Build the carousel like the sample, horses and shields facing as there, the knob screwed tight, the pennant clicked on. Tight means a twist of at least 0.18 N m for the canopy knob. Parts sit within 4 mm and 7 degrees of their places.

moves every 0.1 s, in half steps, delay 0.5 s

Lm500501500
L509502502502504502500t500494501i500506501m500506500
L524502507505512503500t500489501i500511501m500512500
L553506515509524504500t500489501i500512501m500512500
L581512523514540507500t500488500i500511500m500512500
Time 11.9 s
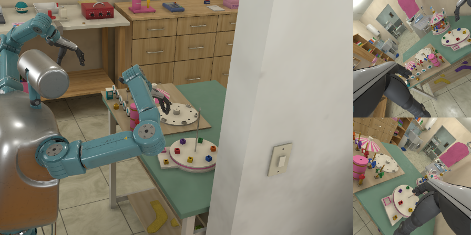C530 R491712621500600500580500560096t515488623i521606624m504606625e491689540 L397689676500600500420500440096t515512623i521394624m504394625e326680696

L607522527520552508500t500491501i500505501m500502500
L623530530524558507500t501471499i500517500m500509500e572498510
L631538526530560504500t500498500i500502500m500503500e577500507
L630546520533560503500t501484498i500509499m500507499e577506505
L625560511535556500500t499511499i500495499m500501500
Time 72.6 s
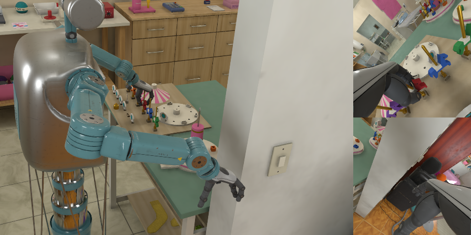C530 R545706489500600500592500538096t515488623i521606624m504606625e456639462 L477754722498600507408500461023t515472624i521435625m504433625e389676718

Lt500496500i500506500m500505500
Li500506500m500505500
Lt500496500i500506500m500505500
Lt500501500i500502499m500505500
Lm500505500
Lt500494498i500505498m500501499
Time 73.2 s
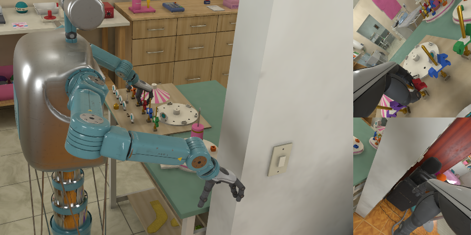C530 R545706489500600500592500538096t515488623i521606624m504606625e456639462 L477754722498600507408500461014t515468624i521440626m504439625e389676718

Lt501487497i500508498m500501499
Lt501482495i499511497m500502498
Lt501484496
L500494500t501485495i499511496m501505497
L500482498e499482506
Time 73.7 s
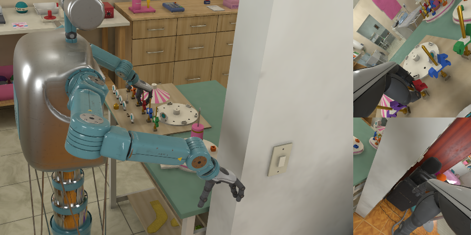C530 R545706489500600500592500538096t515488623i521606624m504606625e456639462 L477754722498600507408500461010t515469624i521444625m504445626e389676718

L503456495
L508426492
L522412479501502496500
L547414461502504491500
L571434441503506487500
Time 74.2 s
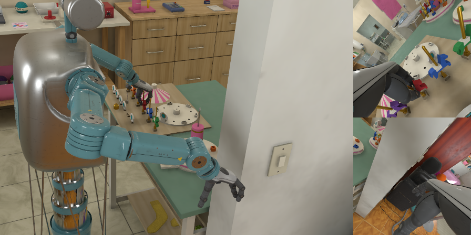C530 R545706489500600500592500538096t515488623i521606624m504606625e456639462 L476752722498600507408500461007t515466624i522445626m504443625e388675718

L591460428503506485500
L596482415502506483500
L592494406503508485500t503485495m500505498
L581502394502508489500e584556465
L566506385499508496500e585550460
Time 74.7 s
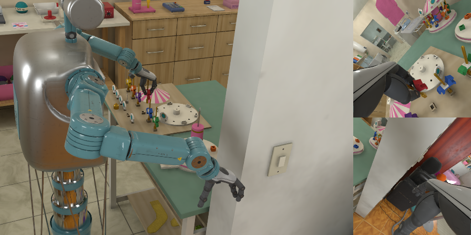C530 R545706489500600500592500538096t515488623i521606624m504606625e456639462 L486733714503600508407506464007t515466624i522445626m505443625e392672719

L552510378496508501500e584546453
L541512374495508503500e580542447
L533514372495506505500e579536439
L526516371494506510500
L522516370494508512500
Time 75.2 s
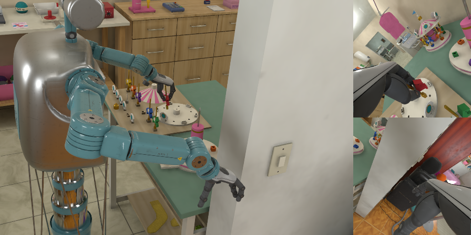C530 R545706489500600500592500538096t515488623i521606624m504606625e456639462 L508731689514599509406516470007t515466624i522445626m504443625e413687712

L520518369494508512500
L518518377494506512500e565518424
L515522394494506512500e554512430
L510526426e533510447
L504532464498502502500
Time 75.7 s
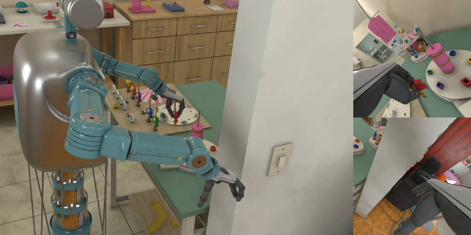C530 R545706489500600500592500538096t515488623i521606624m504606625e456639462 L516735655508600503403508475007t515466624i522445626m504443625e433696695

L500526492
hold
hold
L500500500
hold
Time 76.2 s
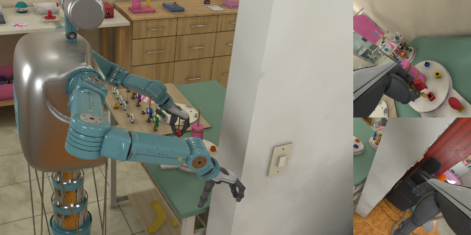C530 R545706489500600500592500538096t515488623i521606624m504606625e456639462 L519741632500600500402500479007t515466624i522445626m504443625e444700680

hold
L500500502498498500500
L502502502494492499500
L503504503493490497500
L502508502
L500510500
L500510498
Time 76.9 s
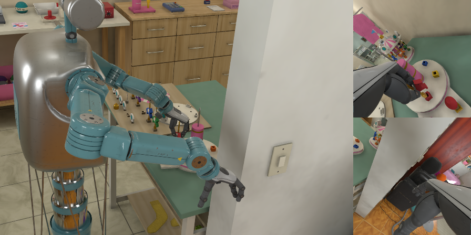C530 R545706489500600500592500538096t515488623i521606624m504606625e456639462 L519743632500600500402500479007t515466624i522445626m504443625e443701680

L500510500
L500510500
L500510500
L500510500
L500510500t504485495i498511496
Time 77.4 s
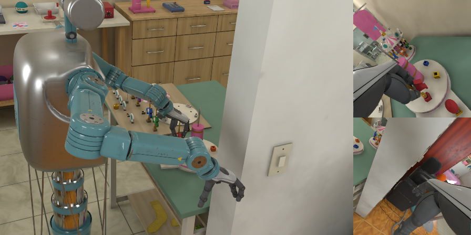C530 R545706489500600500592500538096t515488623i521606624m504606625e456639462 L519745632501600497403501474007t515466624i522445626m504443625e442702679

L500510500
L500510500
L500512500
L500510500
hold
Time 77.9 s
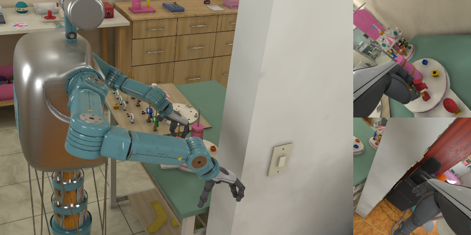C530 R545706489500600500592500538096t515488623i521606624m504606625e456639462 L519747633501600497403501474007t515466624i522445626m504443625e442703679

L500500500
hold
hold
hold
hold
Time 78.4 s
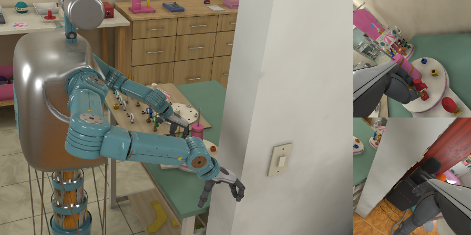C530 R545706489500600500592500538096t515488623i521606624m504606625e456639462 L519749632502600497403501475007t516466624i520445626m504444625e441703679

hold
Lt501491497i500507497m500502499
Lt500498500i500501500m500501500
Lt500501500i500499500m500499500
Lt500501500i500498500m500498500
Lt500502500i500498500m500497500
Lt500502500i500497500m500497500
Lt500506500i500491500m500493500
Lt500504500i500492499
Lt500502500
Lt500499500i500498500
L498494500
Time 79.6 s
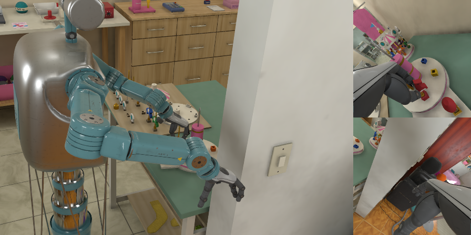C530 R545706489500600500592500538096t515488623i521606624m504606625e456639462 L519749632501600497403501474013t515469625i521442626m504441625e441703679

L498482500i500501500
L500458500
L500428500
L497408507
L488408527
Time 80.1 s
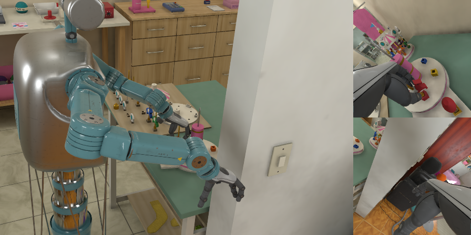C530 R545706489500600500592500538096t515488623i521606624m504606625e456639462 L519749632501600497403501474023t515472625i521434626m504435625e441703679

L475428555502498502500e491470549
L457462592503496503500e459476573
L446486617503496503500e429482586
L440498626502496502500e411484588
L440500626504496501500e405476581
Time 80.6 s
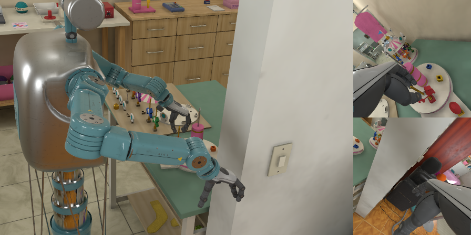C530 R545706489500600500592500538096t515488623i521606624m504606625e456639462 L519733633502600497403501475022t515472625i521435625m504435625e444700681

L440500624504494501500e402466573
L440498626505494503500
L440500626
L440500626503496503500
L440500626504494501500
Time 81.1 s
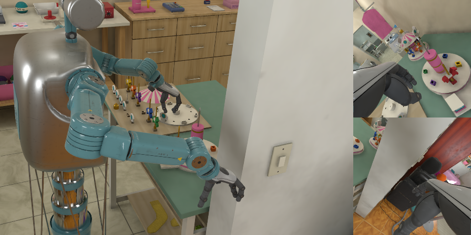C530 R545706489500600500592500538096t515488623i521606624m504606625e456639462 L505726663501600499404500471022t515472625i521435625m504435625e426693703

L440498626504494501500
L440498626504496501500
L442498626505496503500
L442500626505496503500
L443500621502496502500
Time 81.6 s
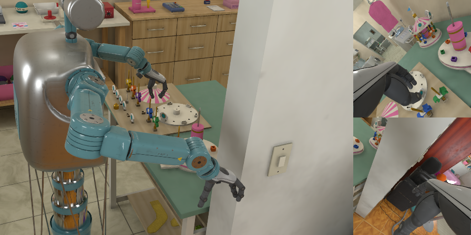C530 R545706489500600500592500538096t515488623i521606624m504606625e456639462 L491725692499600502405500468022t515472625i521435625m504435625e405683715

L447502610502496502500
L458508587502496502500
L478522546
L493526516
L500518500
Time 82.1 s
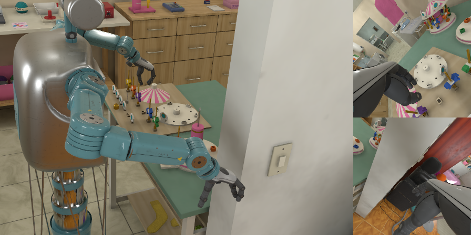C530 R545706489500600500592500538096t515488623i521606624m504606625e456639462 L474725728497600506407500464022t515472625i521435625m504435625e381662720

hold
hold
hold
hold
L500510502t500501500i500499500m500499500
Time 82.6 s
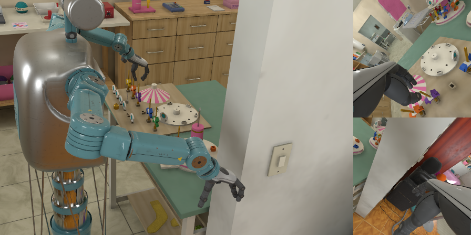C530 R545706489500600500592500538096t515488623i521606624m504606625e456639462 L469729740497600507407499462022t515472625i521435625m504435625e379659720

L501522504
L499544504
L499560504500500498500
L497572505
L499572504
L499564504e516530496
L499550504
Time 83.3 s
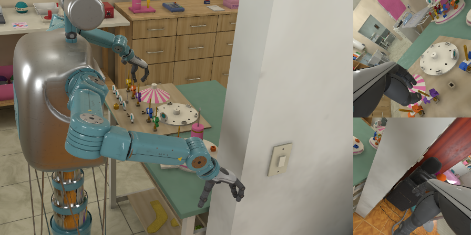C530 R545706489500600500592500538096t515488623i521606624m504606625e456639462 L469731740496600507407499462023t515472625i521434625m504434625e379661720

L498534502
L498526500
L498514500
hold
hold
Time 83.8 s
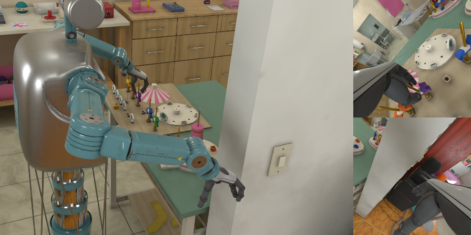C530 R545706489500600500592500538096t515488623i521606624m504606625e456639462 L468748741497600506407500462024t515473625i521434625m504434625e382669719

Lt500496500i500503500m500503500
Lt500494500i500505500m500505500
Li500505500
Lt500495500i500506500m500505500
Lt500495500i500506500m500505500
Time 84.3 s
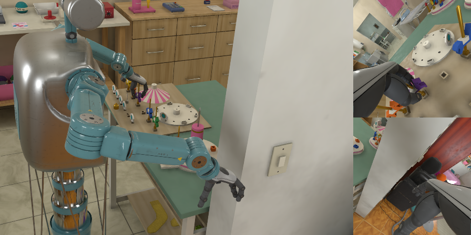C530 R545706489500600500592500538096t515488623i521606624m504606625e456639462 L468754742497600507407500462024t515473625i521434625m504434625e384672718

Lt500495500i500506500m500505500
Lt500499500i500501500m500505500
Lt500495498i500503498m500501499
Lt501489496i500507497m500502498
Lt501483494i500510496m500503498
L500498500m500504498
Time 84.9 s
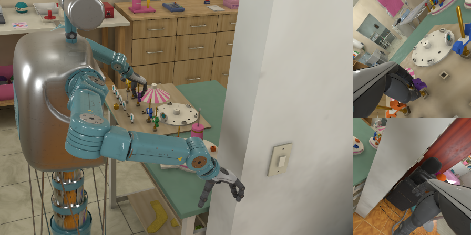C530 R545706489500600500592500538096t515488623i521606624m504606625e456639462 L468754742497600507407500462011t515466625i521441626m504440625e384672718

L502486500
L502468498t501486495
L503438495
L506412488500502500500
L515396474500508500500
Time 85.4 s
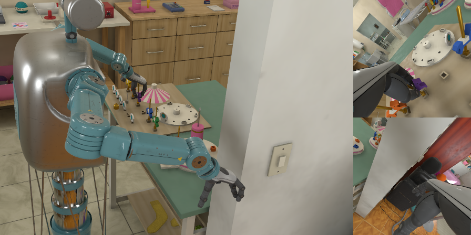C530 R545706489500600500592500538096t515488623i521606624m504606625e456639462 L468754742497600507407500462008t515464624i521442625m504442625e384672718

L525396457500514500500
L541410435498524500500
L553432416498532500500
L566464399496540501500
L572488390496544499500
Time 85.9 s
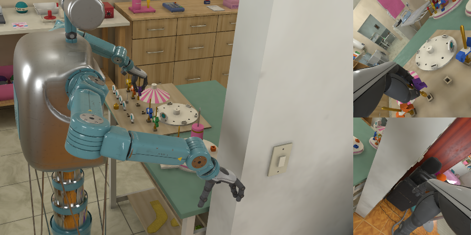C530 R545706489500600500592500538096t515488623i521606624m504606625e456639462 L469739740498600507407500463007t515464624i522442625m504442625e380663720

L575504385496546499500
L573514385498546498500e584552489
L573518387498546500500
L575518387496546501500
L575518385496546501500
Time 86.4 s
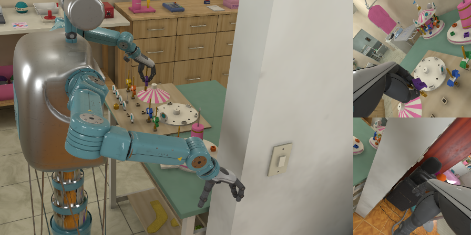C530 R545706489500600500592500538096t515488623i521606624m504606625e456639462 L482722720499600506401500489007t515464624i522442625m504442625e388668720

L573518385496546501500
L573516385498546500500
L573516387498546498500
L570520392498544500500
L564526402496540501500
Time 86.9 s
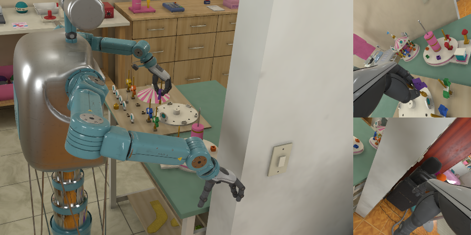C530 R545706489500600500592500538096t515488623i521606624m504606625e456639462 L501726690501600503405500530007t515464624i522442625m504442625e412681715

L547544426498530500500
L528560453500518500500
L514558478500508498500
L505542495
L500522502
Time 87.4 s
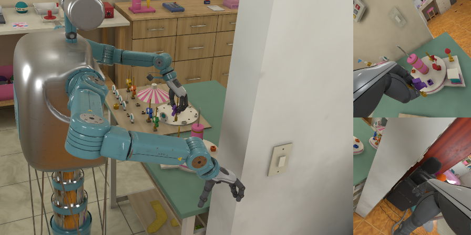C530 R545706489500600500592500538096t515488623i521606624m504606625e456639462 L518730663501600501422500563007t515464624i522442625m504442625e433686703

L500508500500500500500
Lt502486495i499510496m500505497
hold
hold
L498500500500498500500
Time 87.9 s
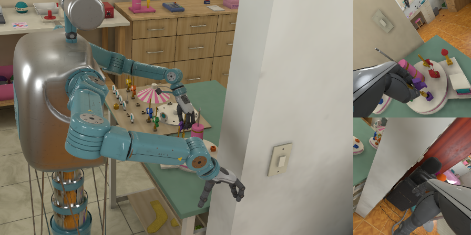C530 R545706489500600500592500538096t515488623i521606624m504606625e456639462 L525743652500600500433501574007t515464624i522442625m504442625e443691692

L498500500498496498500
L498504500498496498500
L500508500
L500510500500498500500
L500510500
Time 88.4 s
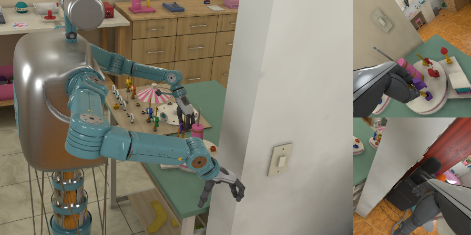C530 R545706489500600500592500538096t515488623i521606624m504606625e456639462 L525743652500600500433500574007t516464624i521443625m504442624e443691692

L500510500
L500510500
L500510500
L500510500
L500512500
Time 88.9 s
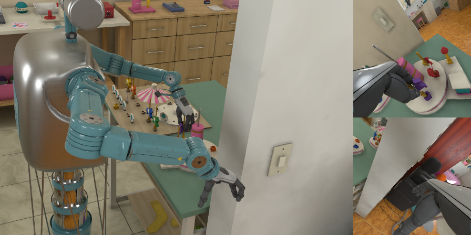C530 R545706489500600500592500538096t515488623i521606624m504606625e456639462 L525744652501600499431502573007t516464624i521443625m504442624e442692692

L500512500
L500510500
L500510500
L500508500
hold
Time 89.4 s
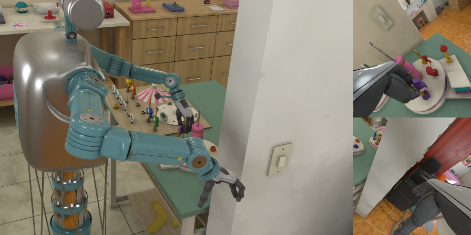C530 R545706489500600500592500538096t515488623i521606624m504606625e456639462 L525747652501600499431502572007t516464624i521443625m504442624e441693691

hold
L500500500
hold
hold
hold
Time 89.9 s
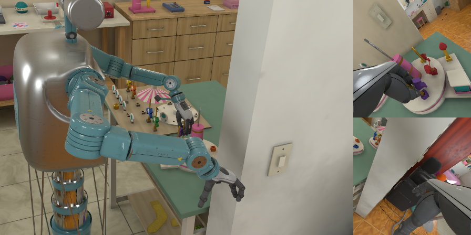C530 R545706489500600500592500538096t515488623i521606624m504606625e456639462 L525749652501600499431502572007t516464624i521443625m504442624e442694690

hold
hold
Lt501493498i499505498m500502499
Lt500501500i500501500m500501500
Li500499500m500499500
Lt500501500i500498500m500498500
Lt500501500i500498500m500497500
Lt500502500i500497500m500497500
Lt500505500i500495500m500495500
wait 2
Li500498500m500499501
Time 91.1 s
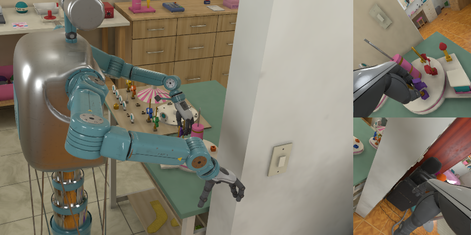C530 R545706489500600500592500538096t515488623i521606624m504606625e456639462 L525749652501600499431502572011t515466624i521441625m504440625e442694690

L498492500
L498480500
L500456502
L502430502
L500404500
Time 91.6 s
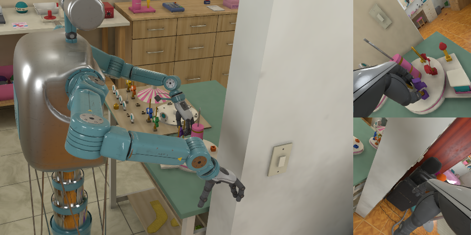C530 R545706489500600500592500538096t515488623i521606624m504606625e456639462 L525749652501600499431502572021t515471624i521436625m504435625e442694690

L500388500
L493384506500496500500
L482386512500490500500
L460404532500478500500
L434436552500464502500
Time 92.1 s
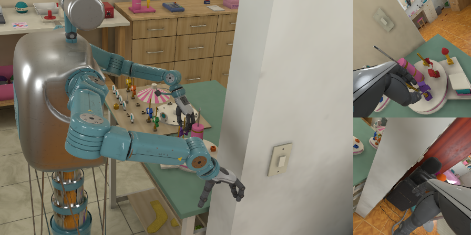C530 R545706489500600500592500538096t515488623i521606624m504606625e456639462 L525738652501600499431502572022t515471624i521435625m504435626e442689694

L414478566500452502500
L408518572498446502500e386498558
L406548572498446502500
L406560572500448502500
L408564572500448502500
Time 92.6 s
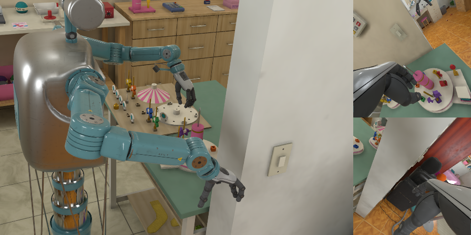C530 R545706489500600500592500538096t515488623i521606624m504606625e456639462 L521713655502600499425502567022t515471624i521435625m504435626e440681701

L408564572500448502500
L407564570500448502500
L407564570500448502500
L412564567498450500500
L422562563498454500500
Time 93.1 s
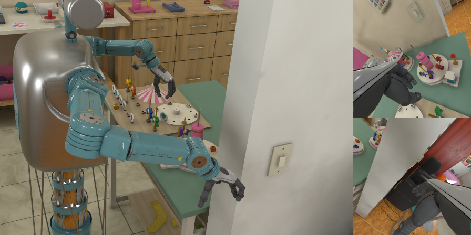C530 R545706489500600500592500538096t515488623i521606624m504606625e456639462 L498717673501600500404501527022t515471624i521435625m504435626e411681715

L437566549500462502500
L458572534500474502500
L477568517500486502500
L491552506
L498532500
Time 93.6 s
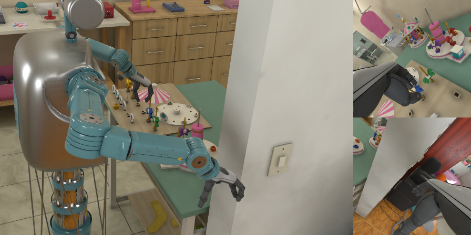C530 R545706489500600500592500538096t515488623i521606624m504606625e456639462 L472735693500600500403500477022t515471624i521435625m504435626e381671718

hold
hold
hold
hold
hold
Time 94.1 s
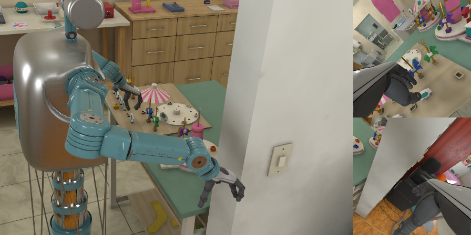C530 R545706489500600500592500538096t515488623i521606624m504606625e456639462 L464750699499600500408499462022t515471624i521435625m504435626e379674717

L500508502500500498500t500499500i500501500m500501500
L500518502
L500528500
L500534500
L500532500
L498524500e506510499
hold
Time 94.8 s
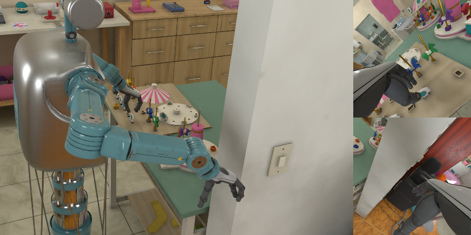C530 R545706489500600500592500538096t515488623i521606624m504606625e456639462 L464753700500600500408500462021t515471624i521435625m504436626e379676716

hold
hold
L500500500
hold
Lt500496500i500504500m500506500
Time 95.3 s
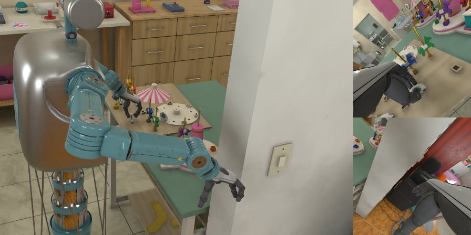C530 R545706489500600500592500538096t515488623i521606624m504606625e456639462 L464760700500600500408500462020t515470624i521435625m504436625e380679715

hold
Lt500496500i500505500m500506500
Lt500496500i500505500m500506500
Lt500496500i500505500m500506500
Lt500496500i500505500m500506500
Lt500496500i500505500m500505499
Lt500501500i500505500m501501499
